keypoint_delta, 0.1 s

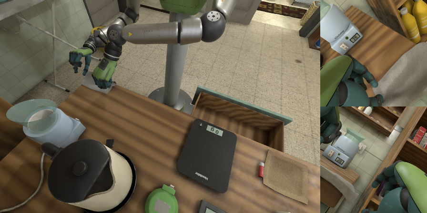R -381 516 541, -16 59 -79, -16 -81 -57, 28, tips 15 17 124, 15 77 125, 7 44 74, -10 40 66, -22 39 60. L -230 498 443, -4 100 3, 60 0 80, 6, tips 15 -32 124, 16 -62 125, 6 -43 74, -10 -40 66, -21 -39 60. Camera 1388, 2 83 55, 100 -2 0

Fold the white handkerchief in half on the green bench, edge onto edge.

R503514506495488486496475489t500501500i500500500m500500500r500500499l500500500 L500503501503500504498500496t500500500i500500500m500500500r500500500l500500500
